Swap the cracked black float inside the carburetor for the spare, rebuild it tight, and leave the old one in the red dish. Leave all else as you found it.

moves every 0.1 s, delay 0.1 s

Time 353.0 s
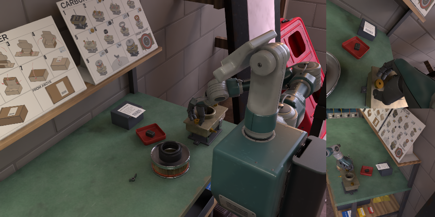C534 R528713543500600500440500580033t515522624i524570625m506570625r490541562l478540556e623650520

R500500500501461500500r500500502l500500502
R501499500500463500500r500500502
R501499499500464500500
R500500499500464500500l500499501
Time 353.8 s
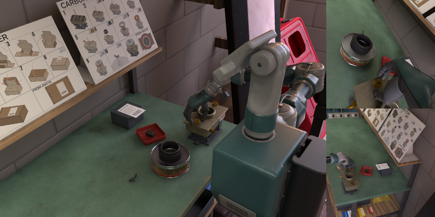C534 R528713543500600500403500478033t515523624i523571625m506570625r490540566l478539559e625650519

R500499498501447499500
R500500498500444499500
R500500498500443499500
R500500497501443499500
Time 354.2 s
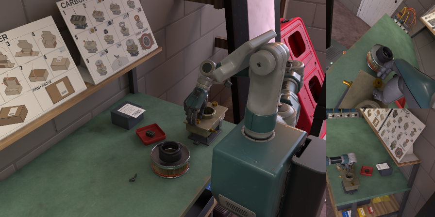C534 R528713543499600501447500415033t515523624i523571625m506570625r490540566l479539559e610651527

R501499497501444499500
R501499498501444498500
R501500499501448498500
R501500499501467498500
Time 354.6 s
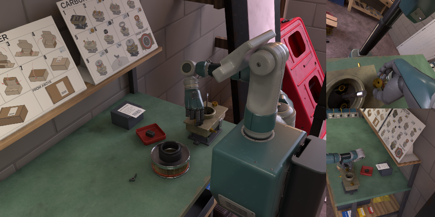C534 R528713543498600500527500404033t515523624i523571625m506570625r490540566l479539559e592653532

hold
R501499499501498499500
hold
Rt500502500i500498500m500498500
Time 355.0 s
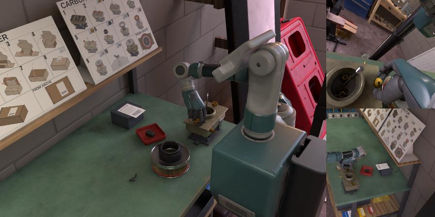C534 R528713543499600500546500411033t515523624i523571625m506570625r490540566l479539559e586654533

Rt500504500i500496500m500496500
Ri500496500
R501499499501501500500t500503500i500496500m500496500
Rt500503500i500496500m500496500
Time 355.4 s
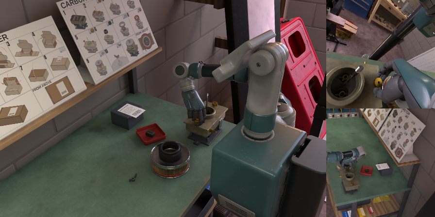C534 R528713543500600500545500411026t515526624i523567625m506567625r490540566l479539559e586654533

Ri500496500m500496500
R500500498500501500500t500503500i500496500m501496500
R500500498500502500500t500499500i500499500m501500500
R500499498500504500500t501507498i500497499m500498499r500500499l500500499
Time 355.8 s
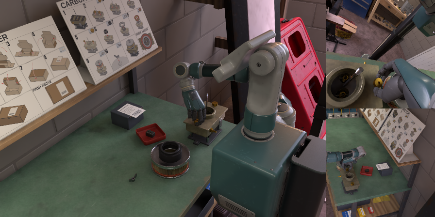C534 R528713543500600501544501410021t515528624i524564626m506563625r490540566l479539559e586653533

R500500499500511500500t501515496i499494498m499494497r500500497l500500497
R500500499500521501500t502520494i499492497m499492496l501500497
R500499498500536501500t502518495r500500497
R500499498500549501500t502518495i498491497m500491497r500500497l501501498
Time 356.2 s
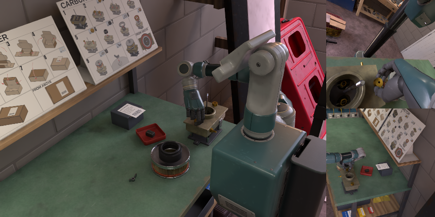C534 R528713544500600501521501402017t515530624i524563625m506562624r490540563l479539556e589654533

R500499498499554501500l500500498e542495489
R499499497499556501500m500493498r500500497l500500498
R499500498500556501500t504518494r500500497l500500498
R499500498500555502500
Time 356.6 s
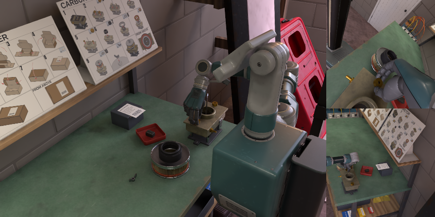C534 R528713544501600501443501418017t514530624i524563625m506561624r490540560l479539554e606653528

R499500498500553502500r500501497l500501498
R499500498499550502500
R499499498500544502500
R498499497500538501500
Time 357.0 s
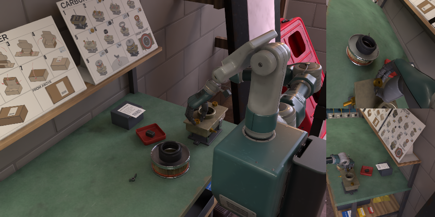C534 R528713543500600500402500481017t515530624i524563625m506561624r490541557l478540552e623650520

R498500497500536501500r500501499l500501499
R498500498500535501500
R498499498500534501500
R498500498500534500500r499502499
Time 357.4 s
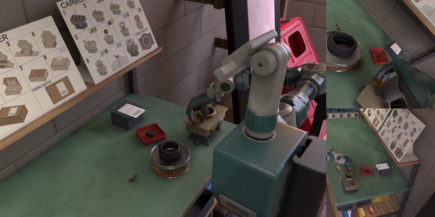C534 R528713543500600500406500534017t514530624i524562625m506561624r490542556l478541551e629649516

R498500498500536500500
R498500498500540500500
R497500498500544500500
R497500499500549500500e468508522
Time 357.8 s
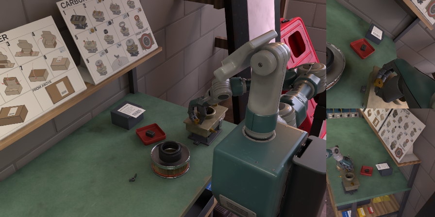C534 R528713543500600499440500580017t513530624i524562625m506562625r490543556l478541551e626650518

R497500499500553500500t507518495m500492497
R498499499500555500500
R498500499500556500500e448508521
R498500499500557499500
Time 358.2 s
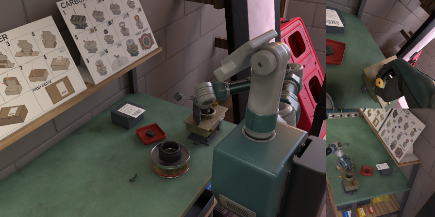C534 R528713543498600499514501599017t514530624i524562625m505562625r490543556l478541551e610654527

R498500499500556499500e452505513
R498500499499554499500e459490510
R499500499499552499500e464480507
R499499500500538499500e476482504
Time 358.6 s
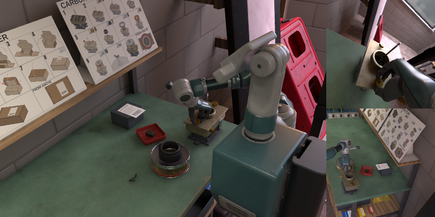C534 R528713543499600500582501557016t515531624i524563625m505562625r490543556l478541551e590654533

R499499500500518499500
hold
R500499500500500500500
Rt504516495
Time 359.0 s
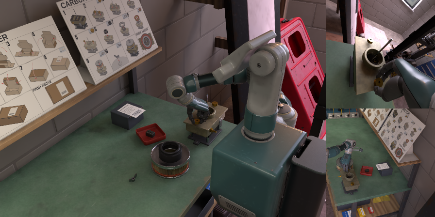C534 R528713543500600500594500534017t516531624i524563625m505562625r490543556l478541551e583649534

R499499500501492500500t502508498i499495499m500496499
R499499500501481500500t499500500i500501500m500500501
R499499500501466499500t500499500m500501500
R498500500501453499500t500499500i500501500m500502500
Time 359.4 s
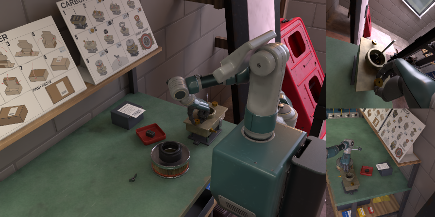C534 R528713544499600501586501551019t515530624i524564625m505563625r490543556l478541551e585649533

R498499500501446499500t501498500i500502500m500502499
R500498498501444499500t500497500i500504500m500502499
R501498497502444499500t500494500i500505500m501505499r500499502l500499501
R501498498502444500500t499495500m501505500r500498506l501498505
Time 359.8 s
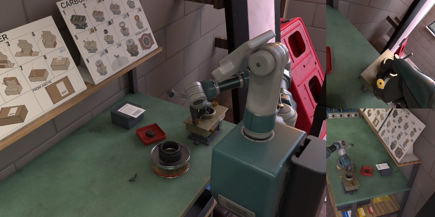C534 R527713544500600500523500597025t516527624i524567625m505566625r490543556l478541551e600649531

R501499498501445499500r500498504l500499504e553499475
R501499499501447499500i500501500r501497504l500500504
R500500499501451500500r501498504l501499504
R500500499501456501500l501499504e528505480
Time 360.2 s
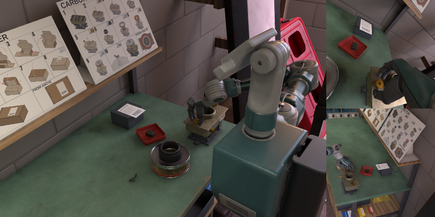C534 R528713543501600500445500584033t515523624i524570625m506571625r490540562l478540556e621649521

R501499500501460501500r500500502
R501499500500462500500r499501501
R500499499500464500500r499501501l500500501
R500499499500465500500r500501501
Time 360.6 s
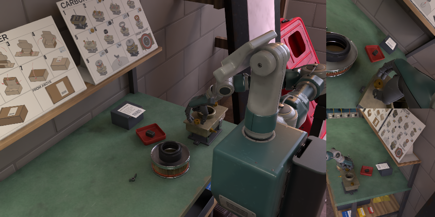C534 R528713543500600501407500538033t515522624i524570625m506571625r490540565l479539559e629650516

R500499499500463500500r500500501
R500499499501461500500r500500501
R499499498501460500500
R500500498500456499500
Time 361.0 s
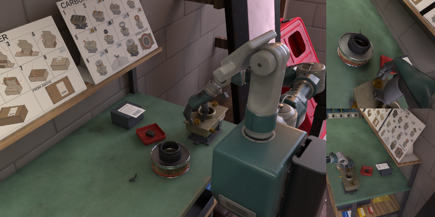C534 R528713543500600501401500483033t515522624i524570625m506571625r490540566l479539560e626650518

R500500498500449499500
R499499498501445499500
R500499498501444499500
R501500498501444499500
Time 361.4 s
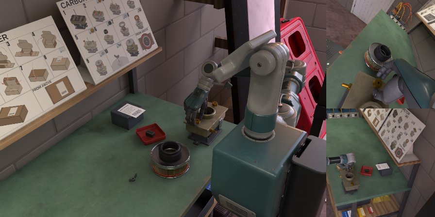C534 R527713543499600501440500420033t515522624i524570625m506571625r490540566l479539560e612650526

R501500498501444499500
R501499498501443498500
R501499498501444498500
R500500499501458498500
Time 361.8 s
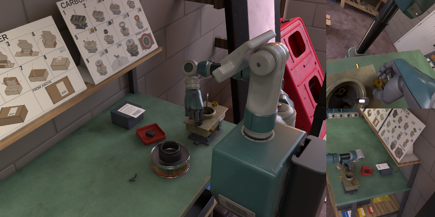C534 R528713543498600500520501402033t515522624i524570625m506571625r490540566l479539560e593652532

R501500499501481498500
hold
hold
hold
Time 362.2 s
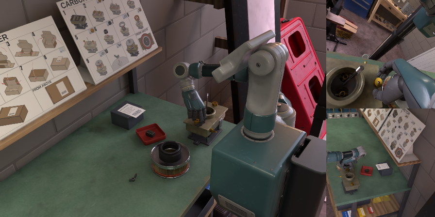C534 R528713544499600500546500411033t515522624i524570625m506571625r490540566l479539560e586653533

hold
Rt500503500i500497500m500498500
Rt500505500i500496500m500496500
Ri500496500
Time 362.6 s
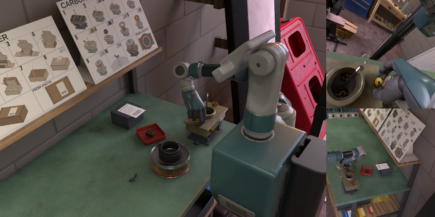C534 R528713544500600500545500411031t515524624i524569625m506570625r490540566l479539560e586653533

Rt500504500i500496500m500496500
R500499498500501500500t500504500i500496500m500496500
Rt500504500i500496500m500496500
R500499499500502500500t500499500i500501500m500496500
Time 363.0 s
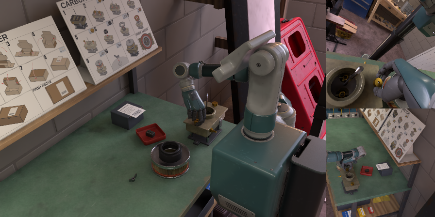C534 R528713543500600500545500411021t515528624i524565625m506565625r490540566l479539560e586653533

R500499499500504500500m500496501
R500500498500511500500m500498501
R500500498500521500500t500508498i499495499m500498499r500500499l500500499
R501500499500536501500t501515496i499491498m500496497r500500497l501500497
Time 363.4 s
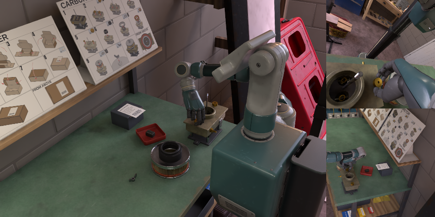C534 R528713543500600500533500406021t515528624i524566625m506562626r490540566l479539560e587653533

R501499499500549501500t502518495i499490498m500494496
R501499498500555501500t503518495m500493497r500500497l501501497e543496489
R500499498500556501500t504518494i498491497m500493497r500500497l501501497
R500499497500556501500t505519494i498491497
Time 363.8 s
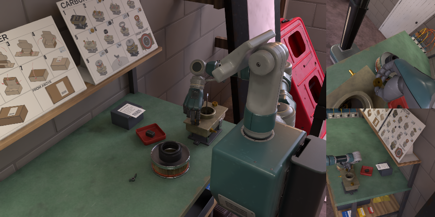C534 R528713544500600501462501407016t513531624i524563625m506561624r490540562l479540556e601653530

R500499497499556502500r500500497l500500498
R500499497499553502500t506519494l500500498
R499499497500550502500r500501497l500500498
R499499496500545501500
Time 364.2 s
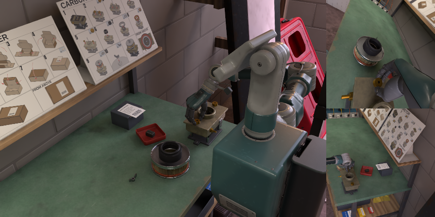C534 R528713544501600500407501464016t513531624i524563625m506560624r490540559l479540553e620651522

R499499496500539502500l500501498
R498499496500535502500
R498499496500534501500m500494497r500501499
R497499496500534501500
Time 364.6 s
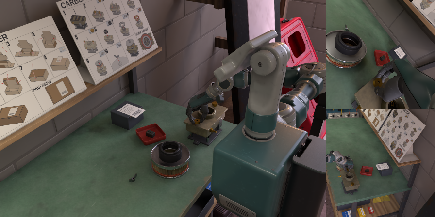C534 R528714544500600500402500521016t513531624i524563625m506560624r490541557l478541551e628649516

R497499496500535501500
R497499496500536501500t507519493r499501499l500501500
R497499497500540501500
R496499497500544501500
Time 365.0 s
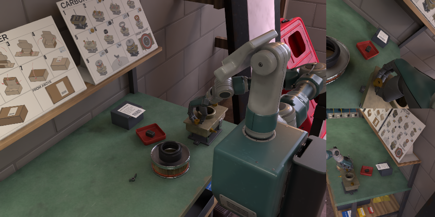C534 R529714544500600500427500569016t513531624i524563625m506561624r490542556l478541551e628649517

R496499497500548501500e468507522
R495499498500553501500t508519494m499494498r500501500e458507525
R495499498500555500500e449508525
R495499499500556500500e447508522
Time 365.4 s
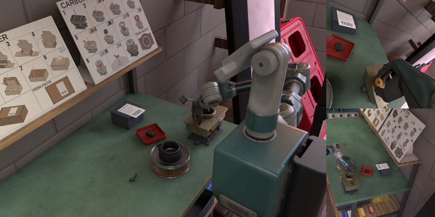C534 R529714543499600500494500600016t513531623i524563625m506561624r490543556l478542551e615652525

R496499499500556500500e449508517
R496499500499556500500e453508512
R496499500499556500500e457494509
R497499500500555500500e463480507
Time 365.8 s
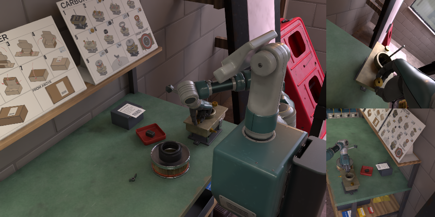C534 R529713543499600500570501572016t513531623i523563625m505561625r490543556l478542551e594655532

R497499501500538500500t509518494i498489496e478482504
R498498501500515500500
hold
hold
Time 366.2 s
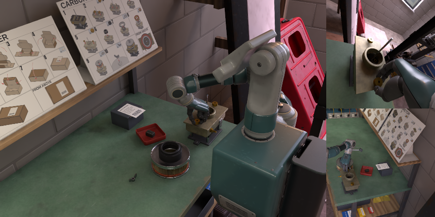C534 R528713543500600500594500535016t515532624i523564625m505561625r490543556l478542551e584650534

R498499501501488500500t506515495i499490497m500495498
R498499501501475500500t502506498i500496499m500498499
R498498502501461500500t499500500i500499500m500501500
R497498502501449500500t499499500i500501500
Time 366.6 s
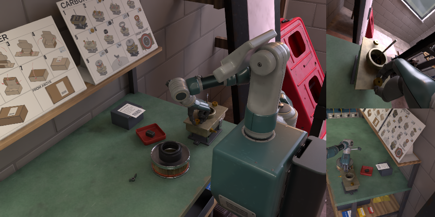C534 R529713543500600500582500557017t515531624i523565625m505561625r490543556l478542551e586649533

R497498500502444500500t501499500i500502500m500502500
R498498499502443500500t501499500i500503500m500501500
R499498498502443500500t501497500i500505500m500504500
R501499497501444499500t500495500m501507500r500498504l500500503
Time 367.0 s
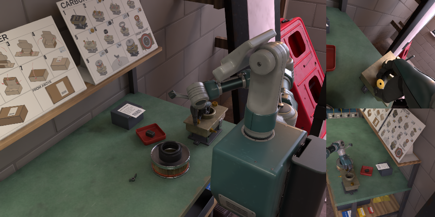C534 R527713544500600500514500599023t515528624i523567625m505564625r490543556l478542551e602649530

R502499497501446499500t500494500m501506500r500499504l501498505
R501499498501449500500t500496500r500497504l500499503
R501499499501453500500t500499500i501500500r500499505l501498504
R500499499501458500500r500499505l501499504e523503483
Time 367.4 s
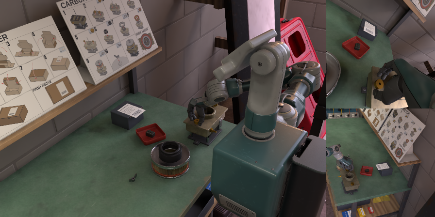C534 R528713543501600500439500580034t515522624i523571625m506571625r490540561l478540555e622649520

R500499499500461501500r500501503l501499503
R500499499500463501500r500500502l500500502
R500499499500464500500
R500500499500464500500
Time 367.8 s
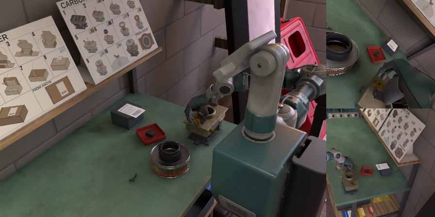C534 R527713543500600501406500533033t515522624i524570625m506571625r490540565l479539559e629650516

R500500499500463500500
R500499498501461500500
R500499498501459499500
R500500498501453499500
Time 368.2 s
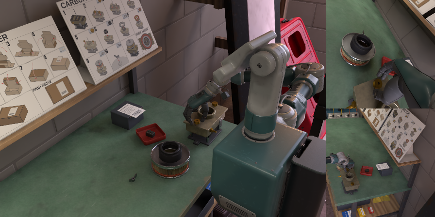C534 R528713543500600501403500477033t515523624i524570625m506571625r490540566l478539560e625650519

R499500498500447499500
R499499498500444499500
R500499498501444499500
R501499498501444499500
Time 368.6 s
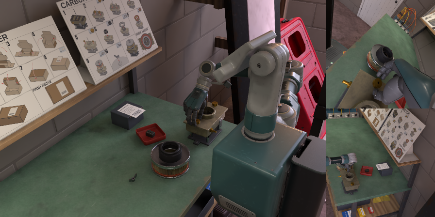C534 R527713543499600501447500415033t515523624i524570625m506571625r490540566l478539560e610651527

R501500497501444498500
R501500498501443498500
R501500499501447498500
R501499499501467498500
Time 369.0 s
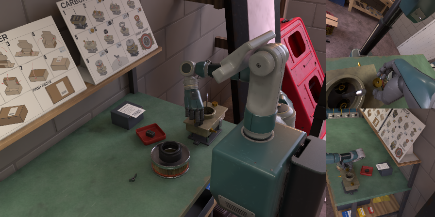C534 R527713543498600500528500404033t515523624i524570625m506571625r490540566l478539560e591653532

hold
R502500499501498499500
R501500499
Rt500502500i500497500m500497500
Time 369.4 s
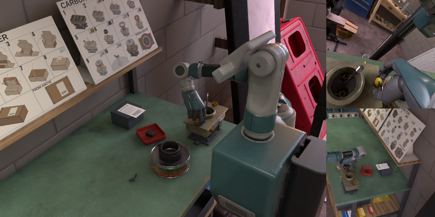C534 R528713544500600500546500411033t515523624i524570625m506571625r490540566l478539560e586653533

Rt500504500i500495500m500495500
hold
R501499498500501500500t500504500i500495500m500495500
Ri500495500m500495500
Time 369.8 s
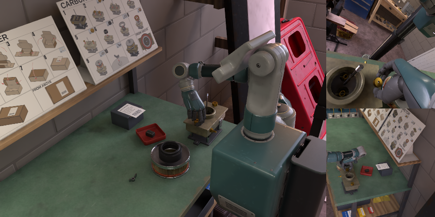C534 R528713544500600500546500411025t515526624i524566625m506566625r490540566l478539560e586653533

R500500499501501500500t500503500i500495500m500495500
R500500499501501500500t500503500i499500500m500495500
R500499499500502500500t500504500m500500499
R500499499500504501500t500506498i499494498m500497498
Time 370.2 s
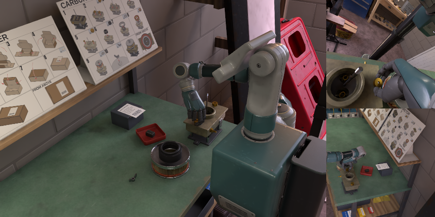C534 R528713543500600501544501410020t515528624i524564626m506562626r490540566l478539560e586653533

R500500499500511501500t501511497i499490497m500494497r500500497l501500497
R499500498500521500500t501512496i499489497m500492497
R499499498500536500500r500500497
R499499498500549501500r500500497l501500498
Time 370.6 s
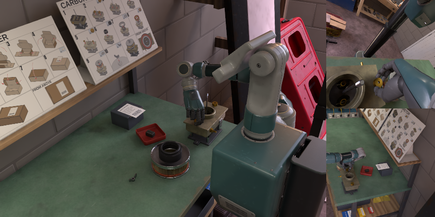C534 R528713543500600501522501402017t515530624i525563625m506561625r490540563l479539557e589654533

R500499498499555502500t502512497l501500498e543497489
R500499499499556502500t502513496r500500497l500500498
R499499499500555501500t502515496r500500497l500500498
R499499498500555501500t503517495i497490497m500494498l500500498
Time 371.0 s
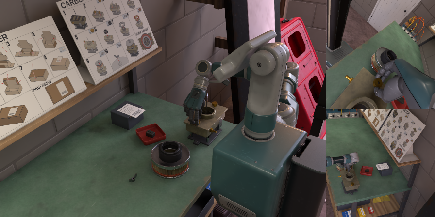C534 R528713543500600501443501418017t515529624i525562625m506560624r490540560l479539555e606653528

R499500498500553502500t503518495r500501498l500501498
R499500498500550502500t503519494i498490497r500501498l500501498
R499499498499545502500
R499499498499539501500
